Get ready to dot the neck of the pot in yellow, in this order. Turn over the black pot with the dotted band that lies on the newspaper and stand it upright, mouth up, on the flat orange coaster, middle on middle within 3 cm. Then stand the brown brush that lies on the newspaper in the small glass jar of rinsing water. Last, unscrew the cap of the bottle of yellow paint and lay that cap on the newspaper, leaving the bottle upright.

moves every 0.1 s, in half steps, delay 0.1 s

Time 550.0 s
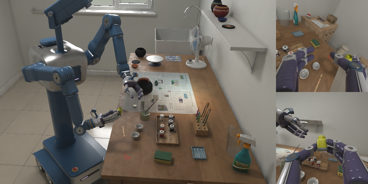C529 R475705551592463515509482402019t500482644i512518646m488518646e397651568 L500693577534539414416472454041t500530646i512471647m488471647e454602669

L413492445505560459500
L427498462505548469500
L447502478504534481500
L471500489501520492500
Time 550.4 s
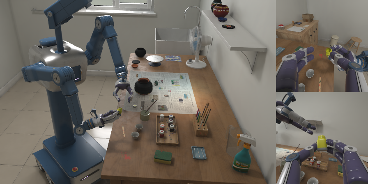C529 R475705551592463515509482402019t500482644i512518646m488518646e397651568 L483691565509537408400501490041t500530646i512471647m488471647e444601657

hold
L496498502500502500500
hold
L496498500
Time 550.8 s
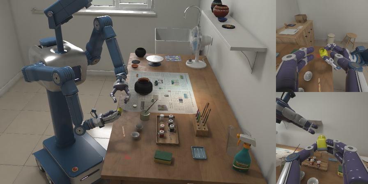C529 R475705551592463515509482402019t500482644i512518646m488518646e397651568 L479691563503538408400505499041t500530646i512471647m488471647e443602655

L497506490498500500500
L497514476
L496522466496500498500
L496524462
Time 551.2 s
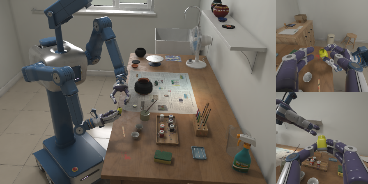C529 R475705551592463515509482402019t500482644i512518646m488518646e397651568 L479693560503537407400505499041t500530646i512471647m488471647e443603651

L497516470
L496506480
hold
L496498500
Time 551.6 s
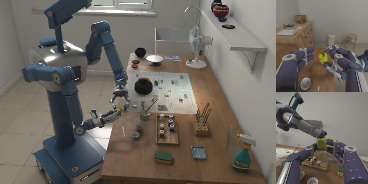C529 R475705551592463515509482402019t500482644i512518646m488518646e397651568 L479697554503536407400505499041t500530646i512471647m488471647e441608643

hold
hold
Lt500494500i500507500m500506500
Lt500488500i500513500m500512500
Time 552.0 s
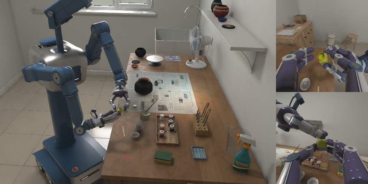C529 R475705551592463515509482402019t500482644i512518646m488518646e397651568 L479697553503536407400505499041t500530646i512471647m488471647e441608643

Lt500487500i500513500m500513500
Lt500498499i500502499m500502499
Lt500493498i500506498m500506498
Lt500488495i500510496m500510496
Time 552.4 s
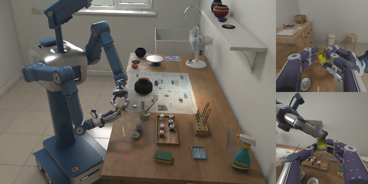C529 R475705551592463515509482402019t500482644i512518646m488518646e397651568 L479697553503536407400505499019t500518646i512483647m488482647e441608643

Lt500483494i500514496m500514496
Li500510497
Lt500488495m500514495
Lm500516494
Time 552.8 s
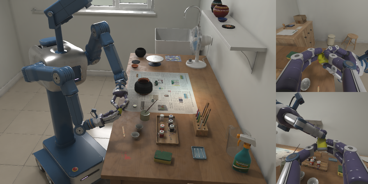C529 R475705551592463515509482402019t500482644i512518646m488518646e397651568 L479697553503536407400505499008t500513644i512494643m488482646e441608643

hold
Li500501500
hold
Rt500521491i500483494m500483494
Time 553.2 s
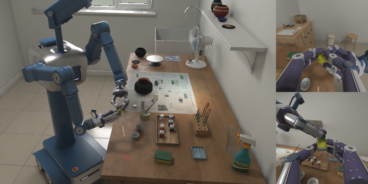C529 R475705551592463515509482402019t500482644i512518646m488518646e397651568 L479697553503536407400505499007t500513644i512496642m488482646e441608643

Rt500507497i500494498m500494498
Rt500499500i500501500m500501500
Rt500497500i500503500m500503500
Rt500496500i500505500m500505500
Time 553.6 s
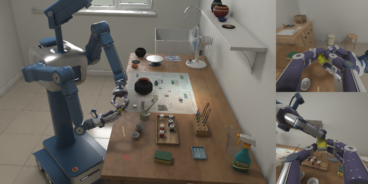C529 R475705551592463515509482402021t500480645i512519647m488519647e397651568 L479697553503536407400505499007t500513644i512497642m488482646e441608643

Rt500488501i500512500m500512500
Rt500488501i500510500m500510500
Rt500493501
Rt500498500m500502500 Lt500490497m500517494
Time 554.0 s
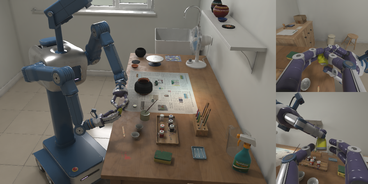C529 R475705551592463515509482402041t500470645i512529647m488529647e397651568 L479697553503536407400505499006t500513644i512497642m488482647e441608643

hold
hold
Lt500491496m500515495
Lt500493497i500499501m500514496
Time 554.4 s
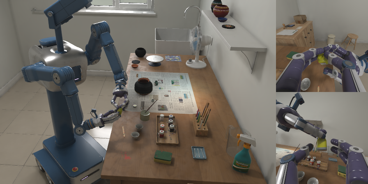C529 R475705551592463515509482402046t500468645i512531647m488531647e397651568 L479697553503536407400505499006t500512644i512497642m488481647e441608643

Lt500494498i500497501m500513496
Lt500496498i500497501m500513496
R496498504 Lt500497499i500496501m500511496
R484502502 Lt500497499i500497501
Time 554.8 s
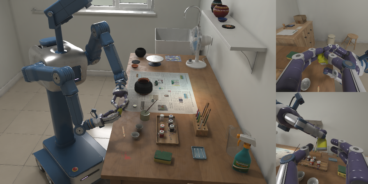C529 R475705551592463515509482402046t500468645i512531647m488531647e397651568 L479697553503536407400505499008t500513645i512494643m488481647e441608643

R470508499 L498498504500498500500m500512496
R451514494 L505494509502492502500t500494498i500500501
R436516487 L514490521506486501500t500493497i500501500m500512496
R423512481 L528486537514474500500
